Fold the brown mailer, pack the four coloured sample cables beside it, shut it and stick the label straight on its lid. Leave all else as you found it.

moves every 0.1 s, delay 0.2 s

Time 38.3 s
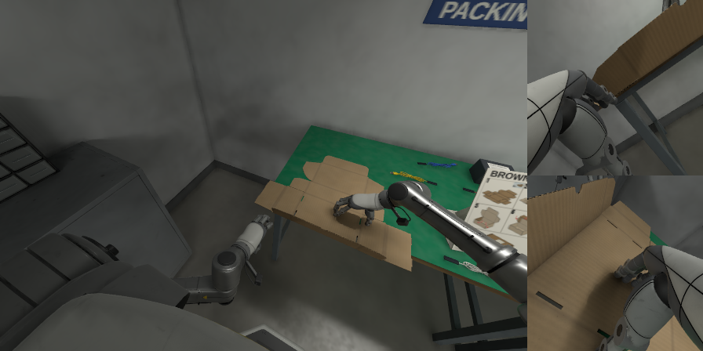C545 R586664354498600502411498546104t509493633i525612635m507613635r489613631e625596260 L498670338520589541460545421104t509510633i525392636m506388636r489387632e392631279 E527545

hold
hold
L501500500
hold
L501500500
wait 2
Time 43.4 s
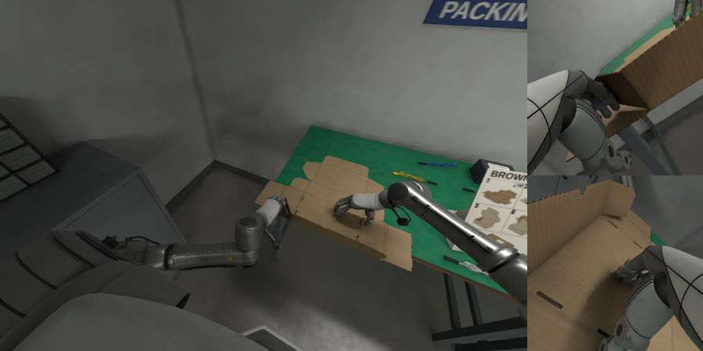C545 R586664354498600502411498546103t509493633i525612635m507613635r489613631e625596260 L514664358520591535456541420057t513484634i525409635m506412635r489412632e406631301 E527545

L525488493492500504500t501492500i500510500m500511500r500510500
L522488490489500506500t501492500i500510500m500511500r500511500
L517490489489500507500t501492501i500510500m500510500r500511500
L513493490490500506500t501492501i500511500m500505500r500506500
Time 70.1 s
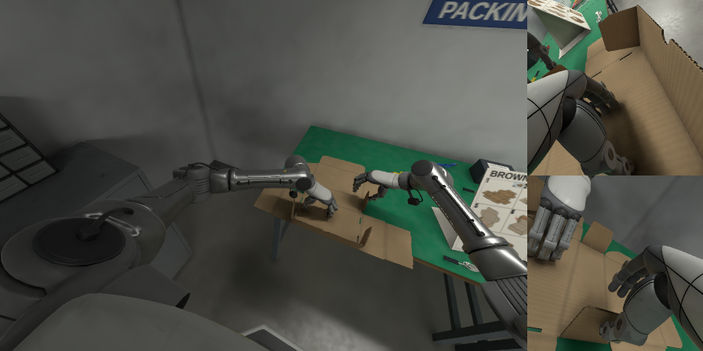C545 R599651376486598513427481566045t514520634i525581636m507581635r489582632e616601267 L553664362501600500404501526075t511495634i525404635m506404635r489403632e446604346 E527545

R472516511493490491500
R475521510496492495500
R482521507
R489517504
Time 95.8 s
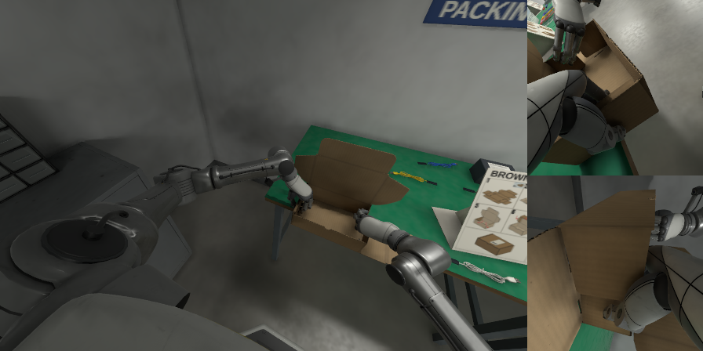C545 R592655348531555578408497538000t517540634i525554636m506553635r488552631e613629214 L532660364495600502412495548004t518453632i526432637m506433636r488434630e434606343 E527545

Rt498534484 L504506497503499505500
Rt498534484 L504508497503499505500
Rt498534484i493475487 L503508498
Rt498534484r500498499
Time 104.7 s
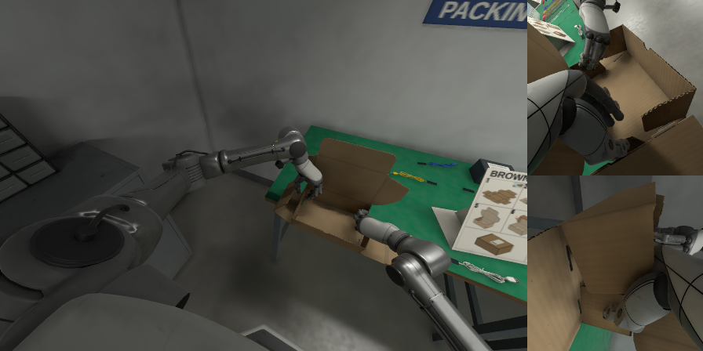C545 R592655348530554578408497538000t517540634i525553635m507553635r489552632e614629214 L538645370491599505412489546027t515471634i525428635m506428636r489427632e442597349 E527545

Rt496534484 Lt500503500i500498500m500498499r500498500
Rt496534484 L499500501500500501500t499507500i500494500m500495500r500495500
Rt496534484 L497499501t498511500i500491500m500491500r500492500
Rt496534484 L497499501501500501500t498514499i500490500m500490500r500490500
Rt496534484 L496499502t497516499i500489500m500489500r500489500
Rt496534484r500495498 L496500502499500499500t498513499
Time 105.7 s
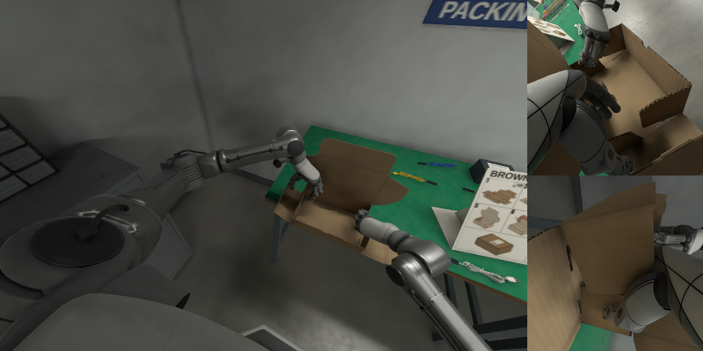C545 R592655348530554578408497538000t517540634i525553635m507553635r489552632e614629214 L536645371491600505412490546065t512493633i525412635m506412635r489411632e440597349 E527545

Rt496534484 L493504502494500488500t501496501
Rt496534484 L493506502492500485500
Rt496534484 L494507502491500483500t500497500
Rt496534484 L496507502491500483500
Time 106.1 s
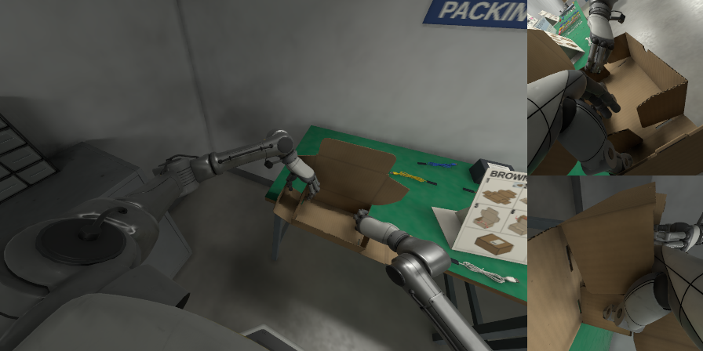C545 R592655348530554578408497538000t517540634i525553635m507553635r489552632e614629214 L534646372505600498411505546061t512489634i525412635m506412635r489411632e434600347 E527545

Rt496534484 L498507501492500484500t500499500
Rt496534484 L499505500495500490500
Rt496534484 L500502499
Rt496534484 Lt500501500
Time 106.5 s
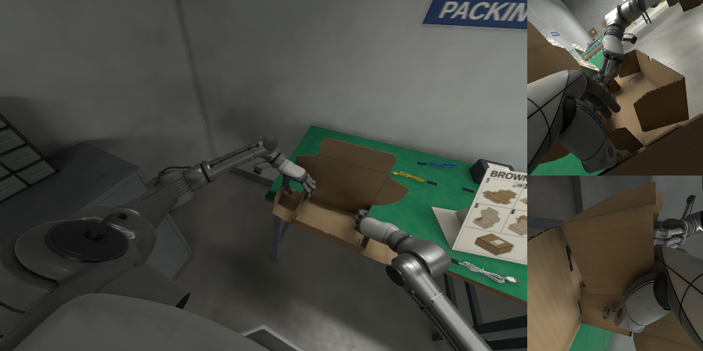C545 R592655348531554578408497538000t517540634i525553635m507553635r489551632e614629214 L533649372529595486416532544058t513486634i525412635m506412635r489411632e430607341 E527545

Rt496534484
Rt496534484r501495497 L500500500501500500500t500498500i500502500m500502500r500502500
Rt496534484 L502501500505499500500t501495500i500505500m500505500r500505500
Rt496534484 L504503500509497501500m500505500
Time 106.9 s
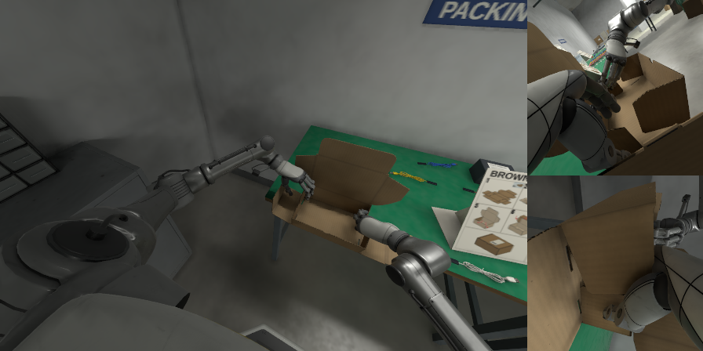C545 R592655348531554578408497538000t517540634i525553635m507553635r489551632e614629214 L534649372532593484417536543058t513486634i525412635m506412635r489411632e430608340 E527545

Rt496534484r500497498 L504504499512497501500t501496500i500505500m500505500r500505500
Rt496534484 L504504499513497500500t501496500i500505500m500505500r500505500
Rt496533484 L504504500512497500500i500505500m500505500r500505500
Rt496533484 L504504500512497500500t501496500i500505500m500505500r500506500
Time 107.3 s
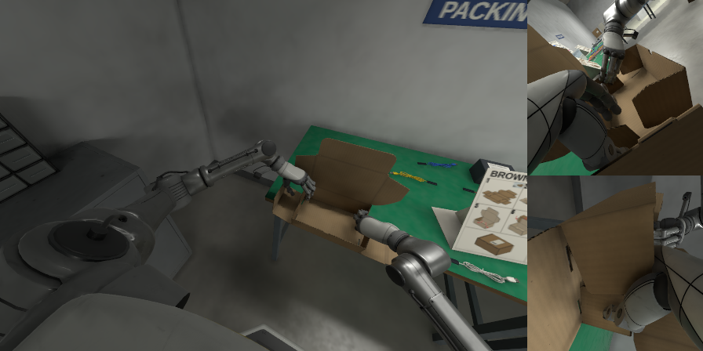C545 R592655348531554578408497538000t517540634i525553635m507553635r490552631e614629214 L535650373531595496416530545048t513481634i525417635m506417635r489416632e428609339 E527545

Rt496533485 L504504500512497500500t501496500i500504500m500505500r500506500
Rt496533485 L504505500512497500500t501496500i500504500m500505500r500506500
Rt496533485 L505504500513497500500t501496500i500504500m500505500r500506500
Rt496533485 L505504499513497500500t501496500i500504500m500505500r500506500
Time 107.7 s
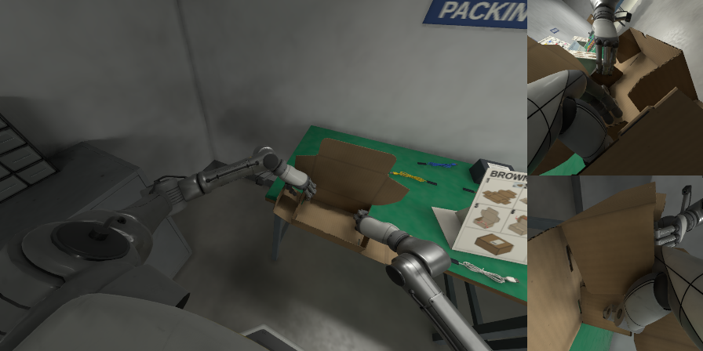C545 R592655348530554578408497538000t517540634i525553635m507553635r490552631e614629214 L537652373531594514414521546037t514477634i525423635m506424635r489424632e426611337 E527545

Rt496533485r499497499 L504505499512497500500t501496500i500504500m500505500r500506500
Rt496533485 L504504500511498500500t501496500i500504500m500505500r500506500
Rt496533485 L502502499507499500500t501496500i500504500m500505500r500506500
Rt496533485r500495498 Lt501496500i500505500m500505500r500506500
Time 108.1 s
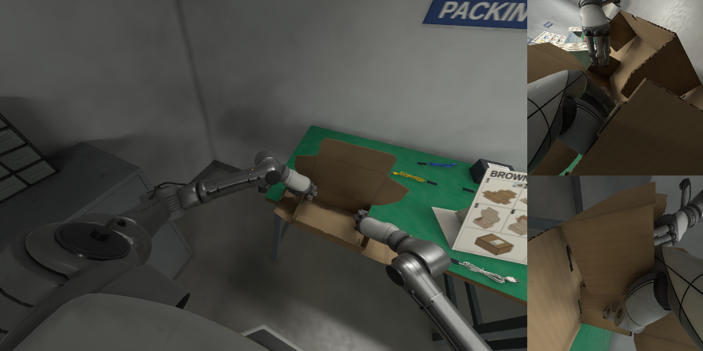C545 R592655348530554578408497538000t517540634i525553635m507553635r489552631e614629214 L539654375529590532412513545027t515472634i525428635m506430635r489431632e425615334 E527545

Rt496533485 L500500500t501496500i500505500m500505500r500506500
Rt496533485 Lt501496500i500505500m500505500r500506500
Rt496533485r501495497 Lt501496500i500505500m500506500r500506499
Rt496533485 Lt501496500i500505500m500506500
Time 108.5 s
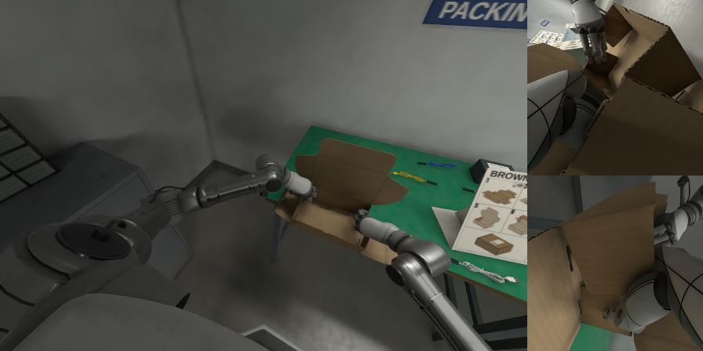C545 R592656348530554578408497538000t517540634i525553635m507553635r488552631e614629214 L539655375529588538411510545016t516467634i525434635m506436636r489439632e425617332 E527545

Rt495533485 Lt501496500i500505500m500505500
Rt495533485r500497498 Lt500501500i500505500r500501500
Rt495533485 Lt500501500i500505500
Rt495533485 Lt501486496i499506497m500504498r500502499
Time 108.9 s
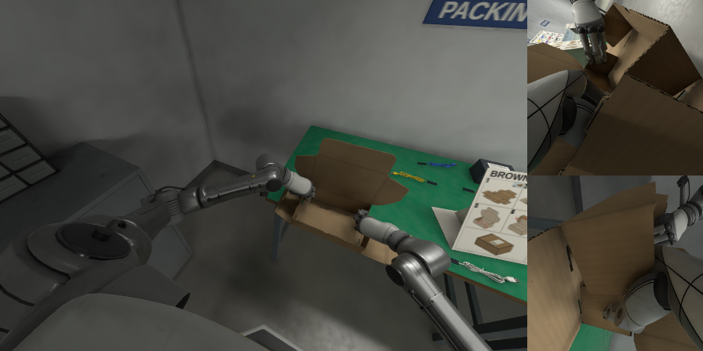C545 R592656348530554578408497538000t517540634i525553635m507553635r489552631e614629214 L539655375529588538411510545005t516463634i525440636m506444636r489443632e425617332 E527545

Rt495533485 Lt503472490i497512494m500508496r500505498
Rt495533485 Lt504465484i497515492m499511494r500506497
R501503504t495533485 L501499502t503469485i497515492m499512493r500507497
R502503506t495533485 L502500505t503469485i495515492m499513493
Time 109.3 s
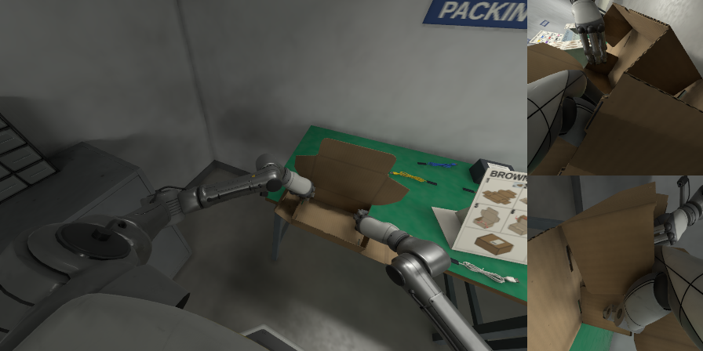C545 R592656348530554578408497538000t517540634i525553635m507553635r489552631e614629214 L539655375529588538411510545000t517459634i524445634m507444636r489443632e425617332 E527545

R503504508t495533485 L503500506t503468485i493514494
R504504507t495533485 L503500506t504468485i493514493
R504503507t495533485 L503501505t504467484
R504503506t495533485 L503501505t504467484
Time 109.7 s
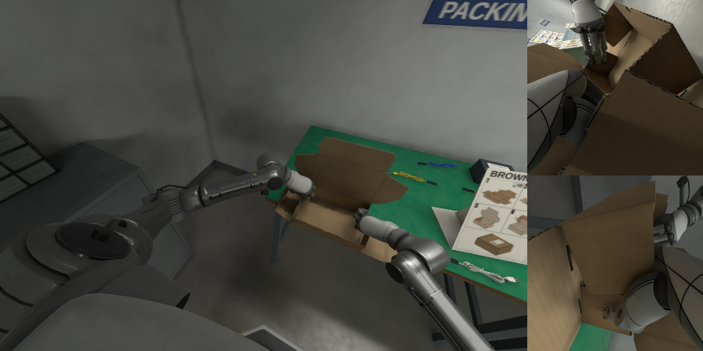C545 R593655350530554578408497538000t517540634i525553635m507554635r489552631e614629216 L540655376529588538411510545000t517459634i529447634m509446635r489444631e426616333 E527545

Rt495533485 Lt504467484
Rt495533485 Lt504467484i492514493
Rt495533484m500497498 Lt505467484
Rt495533484 Lt505467484i493515492
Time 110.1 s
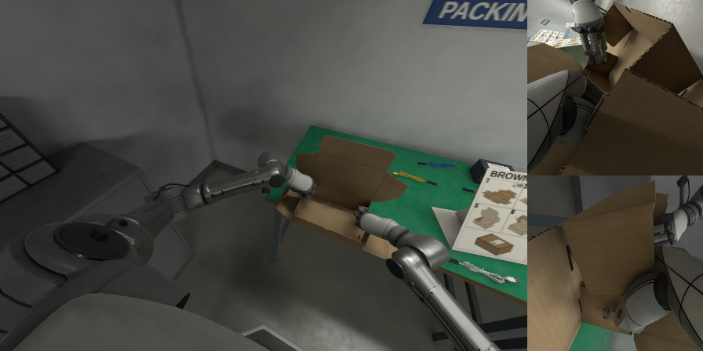C545 R594655351530554578408497538000t517540634i525553635m507554635r489552631e615628218 L541655378529588538411510545000t517459634i529447634m509446635r489445631e428616334 E527545

Rt495533485 Lt505468485
Rt495533485m499497499 Lt505468484
Rt495533485 Lt505468485
Rt495533485 Lt504468485
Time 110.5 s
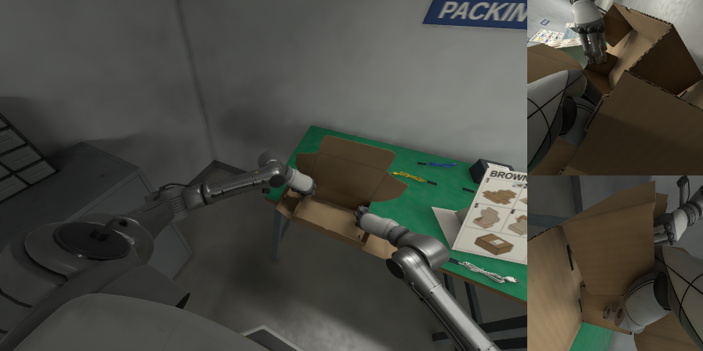C545 R594655352530554578408497538000t517540634i525553635m507554635r489553631e615628218 L541655378529588538411510545000t517459634i522446634m509446635r489445631e428616334 E527545

Rt496519493i496486493m500498499r500498499 Lt504468485m497513493
Rt500502500i500499500m501500500r500499500 Lt504468485
Rt500499500i502500500m500501500r500501500 Lt504469485m499512493
Ri504500500 Lt504469485m503511494
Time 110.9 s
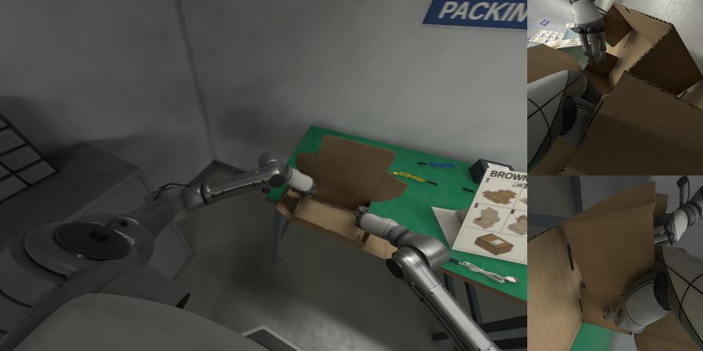C545 R594656352530554578407497538000t517540634i521554635m506554635r489553631e615628218 L541655378529588538411510545000t517458633i521445634m504445635r489445631e428615334 E527545

Rt500500499i501501499m500501499r500501500 Lt503469485
Rt500501499i501505501m500502500r500502500 Lt503469485m500512493
Rt500498499i500503499m500505500r500505500 Lt503469485
Rt499495499i501516499m500511500r500508500 Lt502469485
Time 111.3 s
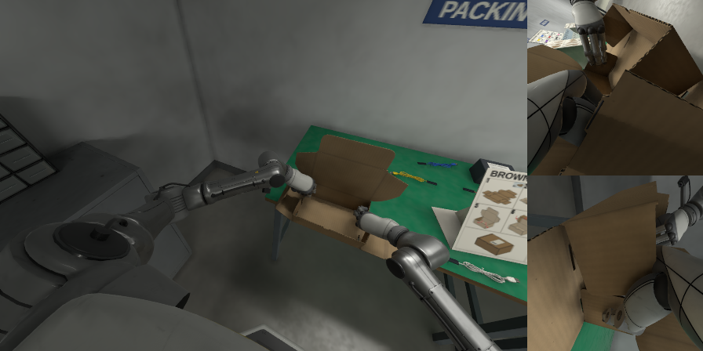C545 R594656351530555578407497538002t516536634i524553635m507555635r489554631e615627218 L541655378529588538411510545000t517458633i521445634m504445636r489445631e428615334 E527545

Rt498491500i500518499m500513500r500513500 Lt502469485
Rt498490500i500518500m500513500r500515500 Lt502469485
Rt498490501i500512501m500512501r500509500 Lt501469485
Rt498490501i500509501m500511501r500511500 Lt501469485m504512493
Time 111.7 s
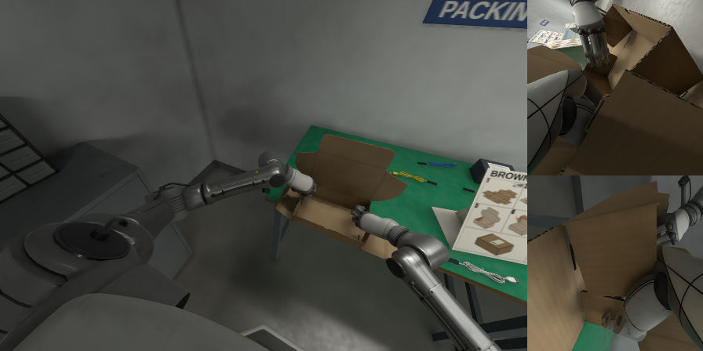C545 R594656351530555578407497538023t515529634i525569635m506568635r489565631e615627218 L541655378529588538411510545000t517458633i521445634m502446635r488446631e428615334 E527545

Rt498490500i500509500m500511500r500512500 Lt501469485
Rt498490500i500510500m500511500r500513500 Lt500470485
Rt498489499i500511500m500511500r500513500 Lt500469485
Rt498489499i500511500m500511500r500512500 Lt500469485
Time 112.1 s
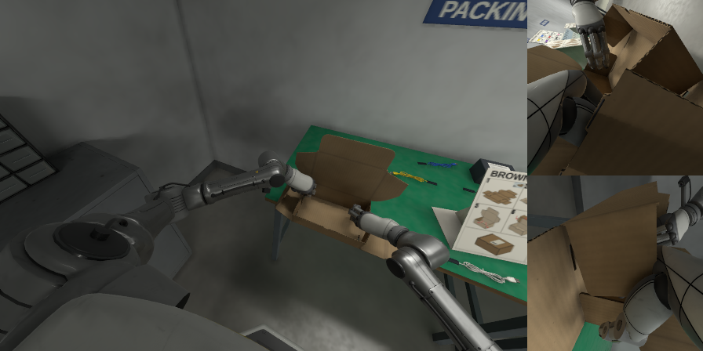C545 R594656351530555578407497538049t513517634i525582635m507582635r489581631e615627218 L541655378529588538411510545000t517458633i521445634m508446635r489445631e428615334 E527545

Rt499491500i500509500m500509500r500510500 Lt500469485
Rt499495500r500506500 Lt500469485m497513493
Rt500499500 Lt500469485
Rt500502500 Lt499469486
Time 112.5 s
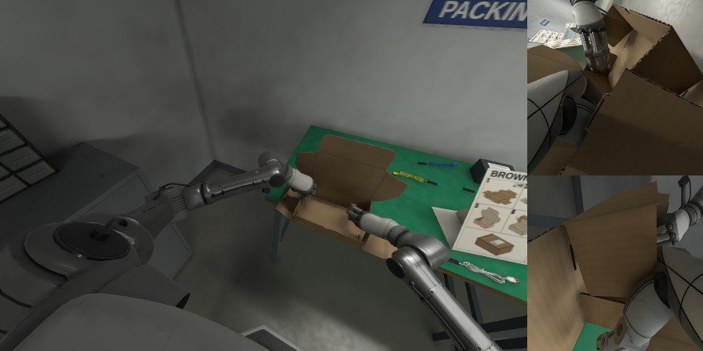C545 R594656351530555578407497538075t511504634i525595635m507595635r489595631e615627218 L541655378529588538411510545000t517458633i521445634m508445635r489445631e428615334 E527545

Lt499470486
Lt499470486
R499499499 Lt499470486
Lt498470486
R497496494501500499500 Lt498470486
R493489484 L499502501499499500500t498470486
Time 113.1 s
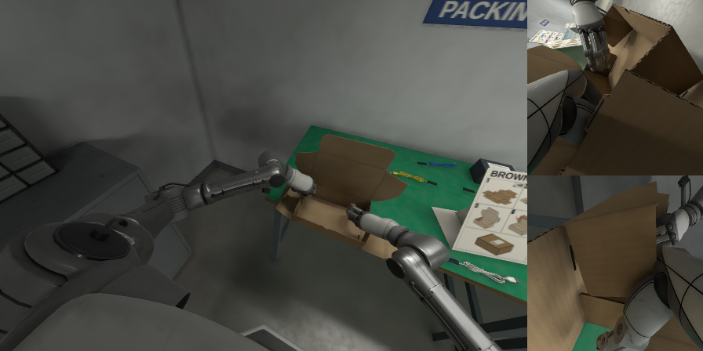C545 R594656351530555578407497538075t511505634i525596635m507596635r489597631e615627218 L541655378529588538411510545000t517458633i521445634m505446636r489445631e428615334 E527545

R491483477 L499502501498499501500t498470486
R491480474500500500500 Lt497470486r500504498
R493479478496501504500 Lt497470486
R498477484488503509500e511490501 Lt497470486
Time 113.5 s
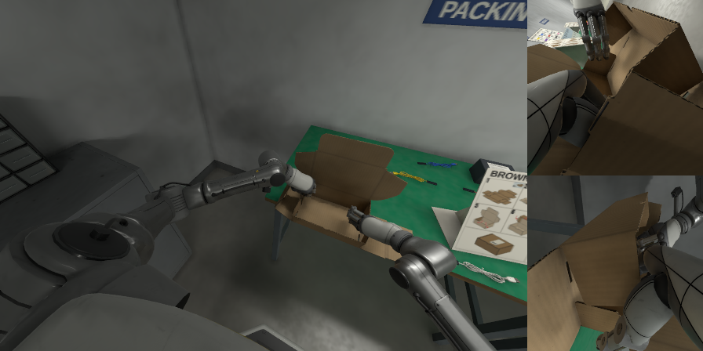C545 R591651344530555578407497538075t511505634i525596635m507596635r489597631e615628213 L541655378528589536411510545000t517458633i521445634m505446635r489446631e428615334 E527545

R503476489483504512500e519482512 Lt497470486
R507478492482504514500e524476516 Lt496470486
R514482490482505516500e526473511 Lt496470486
R522488485483505518500e525472501 Lt496470486
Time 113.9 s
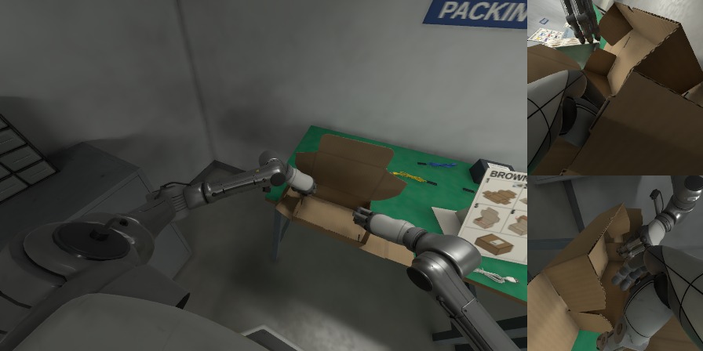C545 R591643337525571566410492543075t511505634i525596635m507596635r489597631e619624211 L541655378528589536411510545000t517458633i521445634m505446635r488446631e428615335 E527545

R529494481485505520500 Lt496470486
R535499478487505521500 Lt495470485
R538502476488505521500 Lt495470485
R539502476488506521500 Lt495470485
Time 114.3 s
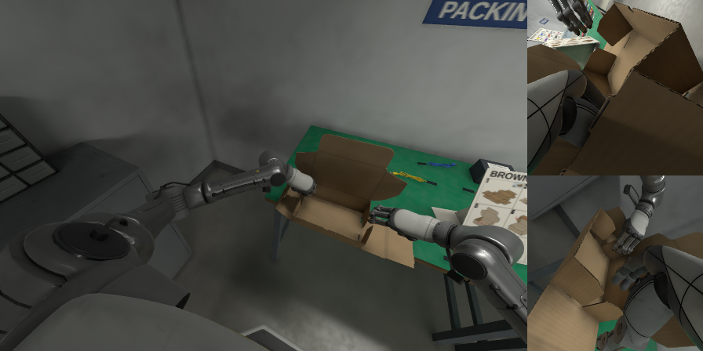C545 R600640329508588546417480552075t511505634i525596635m507596635r489597631e629613211 L541655378528589536411510545000t517458633i521445634m505446635r488446631e428615334 E527545

R539505475490506521500e506490485 Lt495470486
R540511473493505521500e499499485 Lt494470486
R538520471498504520500 Lt494470486r500503499
R534529471504503517500 Lt494470486
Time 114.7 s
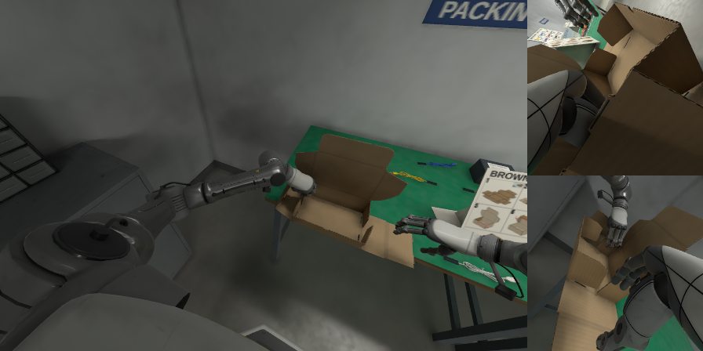C545 R615642318482593533430464562075t511505634i525596635m507596635r489597631e635605202 L541655378528589536411510545000t517458633i521445634m505446635r488446631e428615334 E527545

R529536471509502514500 Lt493470485m500513492
R527539473512501512500 L498503501t493470486r501504498
R523543477511501510500 Lt493470486
R518547484507501507500 Lt493469485i500515492
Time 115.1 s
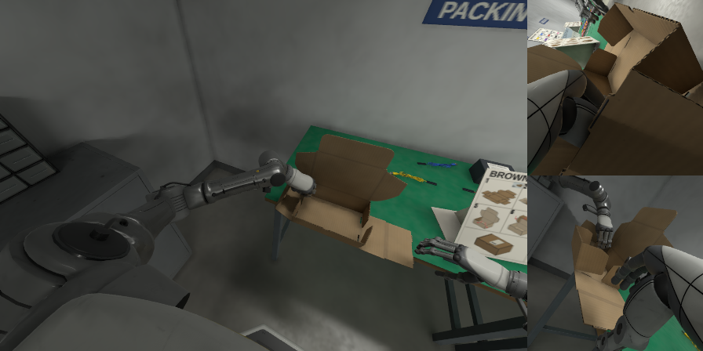C545 R629655306462583541444444561075t511505634i525596635m507596635r489597631e629612195 L541655378528589536411510545000t517459633i521445634m508446635r488446631e428615335 E527545

R510548492503501504500 Lt493469485i500514493
R502547499 Lt493469485i500515493r500503499
R497537502 Lt493469485i499513494m496513492
R497518502 Lt493469485i497508496
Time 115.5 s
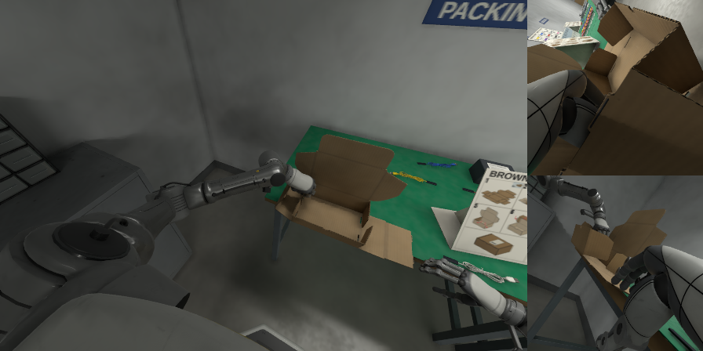C545 R635674300455574550451432555075t511505634i525596635m507596635r489597631e622622202 L541655379528589537411510545000t517459633i525446634m509446635r489446631e428615335 E527545

Lt493470485i498512494m496514492
Lt493470486i498513494r500504498
Lt492470486
R493500503 Lt492471486
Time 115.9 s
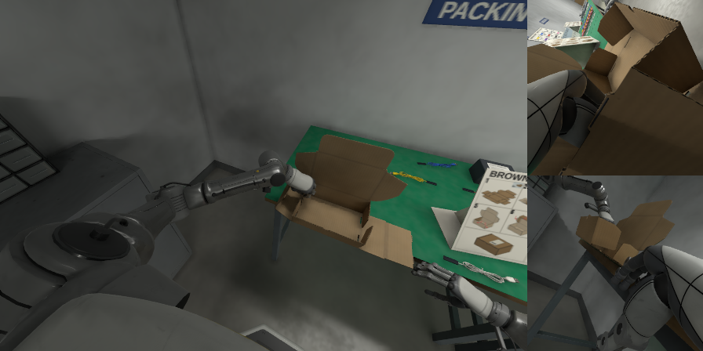C545 R635682301455574550450433555075t511505634i525596635m507596635r489597631e620624208 L541655379528589537411510545000t517458633i524445634m508446635r489445631e428615335 E527545

R481500510e496504498 Lt492471486i498515493
R475490513500501499500e496504489 Lt492471486
R481470511499503499500e500499477 Lt492471486
R485455508498505498500e505493469 Lt492471486i499517492r500502499
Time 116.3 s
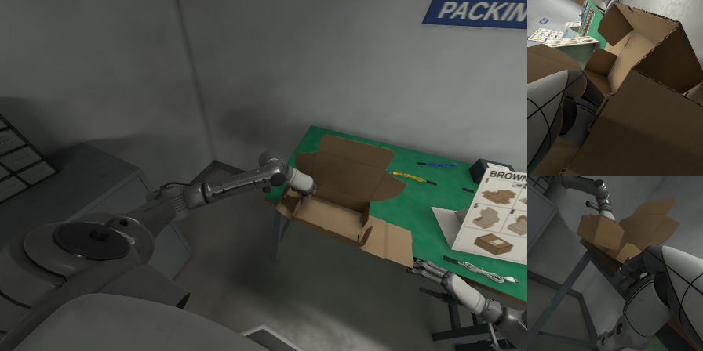C545 R630682304455575549450434556075t511505634i525596635m506596635r489597631e619625207 L541655378528589536411510545000t517458633i522445634m507446635r489446631e428615335 E527545

R485451509497507497500e508488469 Lt492470486
R480453510497508497500e509486472 Lt492470486i499516492m498513492r500501500
R474457511497510497500 Lt492470485i497512494
R467462511496512497500 Lt492470485i499516492
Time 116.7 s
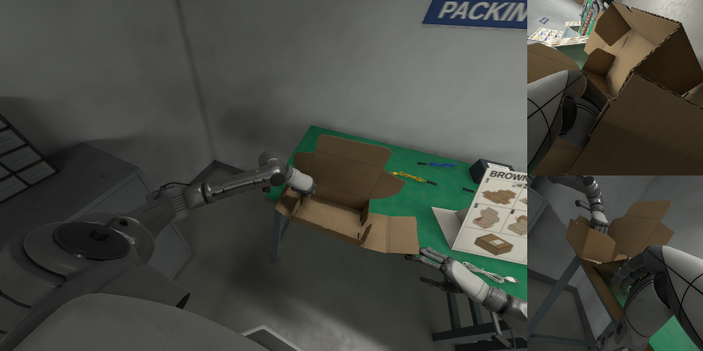C545 R624664308462578549453438563075t511505634i525596635m507596635r489597631e620622194 L541655379528589537411510544000t517459633i525445634m507447635r489447630e428615335 E527545

R463469512496513497500m500501500 Lt491470486i500518491
R462474513496513497500 Lt491470486
R462479512497512498500e497503500 Lt491470486r500503499
R463482512498511498500e475531506 Lt492469486i497511495
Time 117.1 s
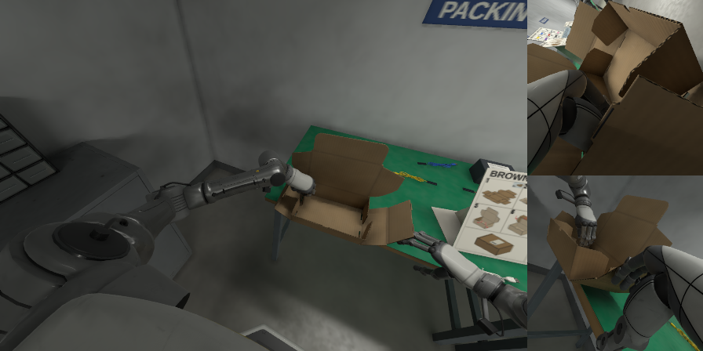C545 R611650313475583549463445575075t511505634i525596635m506596635r489597631e626613185 L541655379528589537411510544000t517459633i523445634m507447634r489448630e428615335 E527545

R463485513497513499500e452554514 Lt492469486i497508497
R461488515496517500500i501502500 Lt492469486i497509496
R465490513498519503500 Lt491470486i497513494
R477494506503518509500 Lt491470486
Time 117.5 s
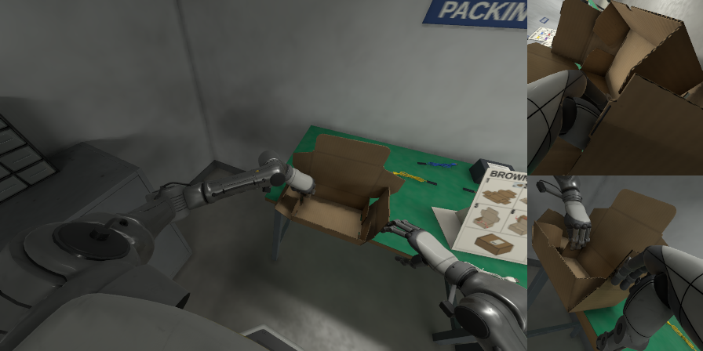C545 R596642318484586548476450583074t511505634i524595635m506597635r489597631e617623186 L541655379528589537411510544000t517459633i525444635m508447635r489448630e428615335 E527545

R487500502507517514500i500503500 Lt491470486r500503499
R489507504507516516500 Lt491470486
R488512507507515517500 Lt491470486
R486514510508514517500i501502500e438514505 Lt491470486r500504498
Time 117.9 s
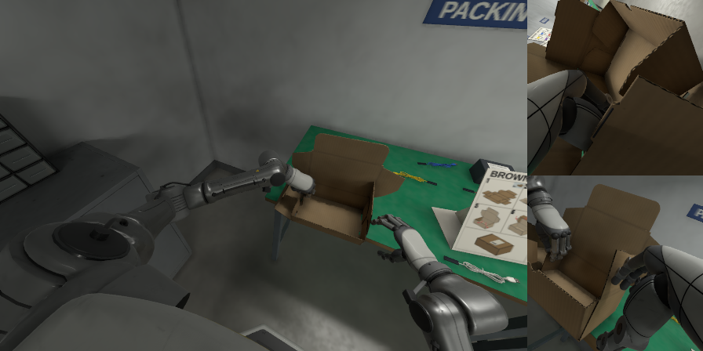C545 R587640321484581556506444582075t511505634i524596636m506597635r489597631e589642191 L541655379528589537411510544000t517459633i525445635m508447634r489448631e428615335 E527545

R487513512507509510500e465507504 Lt491470486
R489510516503500496500e501501508 Lt491470486
R492509518498493486500i502500500 Lt491470486
R495508518493490483500 Lt491470486
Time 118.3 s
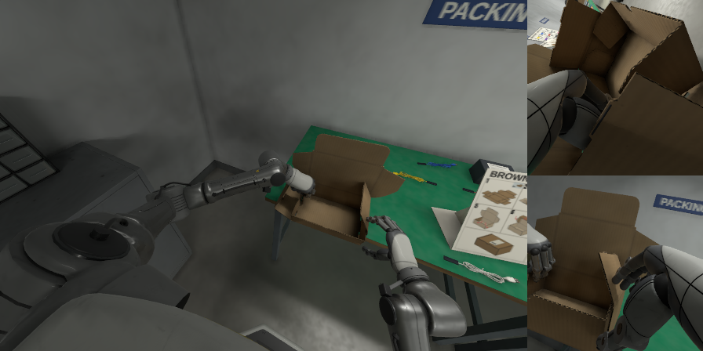C545 R582643326480571568529438573076t511505634i524598635m506597635r489597631e566648192 L541655379528589537411510544000t517459633i525445635m508447634r489449631e429615335 E527545

R495507515489490483500t500501500i501500500 Lt491470486
R494507512486492485500t500506500i500498500m500498500r500496500 Lt491470486
R494510509485493488500t500508500i499496500 Lt491470486i497514493
R496515507485494491500t500507500 Lt491470486
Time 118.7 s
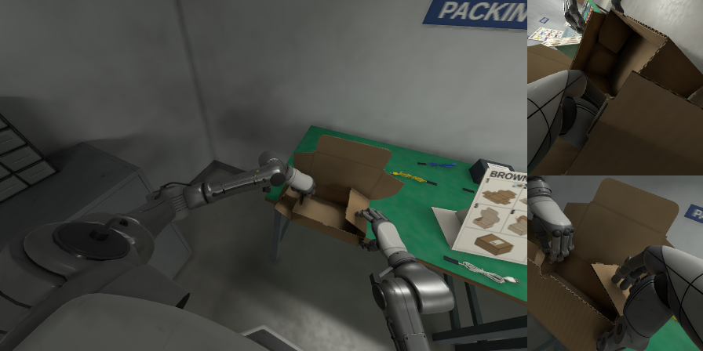C545 R580646332490581557505443582077t511505634i525599635m506597635r489597631e578647199 L541655379528589537411510544000t517459633i525444635m508447634r489449630e429615335 E527545

R498515504488495494500t500505500i500497500m500497500r500497500 Lt491470486
R499509502t500503500r500496500 Lt491470486
Rt500501500r500499500 Lt491470486r500504498
R500503500499500500500 Lt491470486
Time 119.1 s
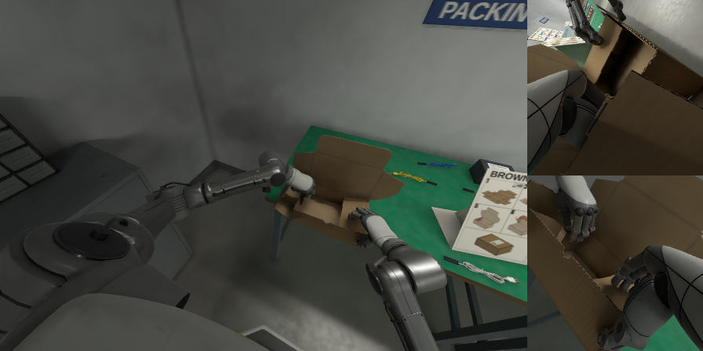C545 R579651334497591541492458591067t512511634i525594635m506594635r489594631e588644208 L541655379528589537411510544000t517459633i524444635m508447634r489449630e429615334 E527545

Rt500499500i500501500 Lt491470486
Rr500499500 Lt491470486
R498503500499500501500t499498500i500502500m500501500r500501501 Lt491470486r501505498
R492503501497499501500t498492501i500507501m500508501r500505501 Lt491470486
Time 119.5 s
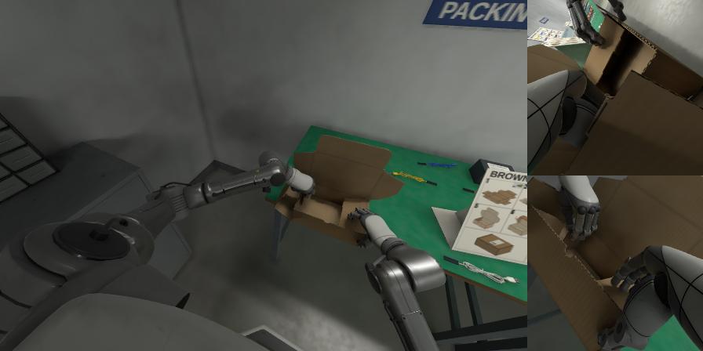C545 R579652334497591541492459591068t512510634i525594635m506593635r489594631e588644209 L541655379528589537411510544000t517459633i524444635m508447634r488449630e429615334 E527545

R490502502495498500500t497484500i500513501m500514500r500510500 Lt492470486
R494501500494498500500t497483499i500512500m500515500r500514500 Lt492470486
R499501497495497500500i500508498m500513499r500511499 Lt492470486m498512493
R502500497495495500500i500504499m500509500r500509499 Lt492470486
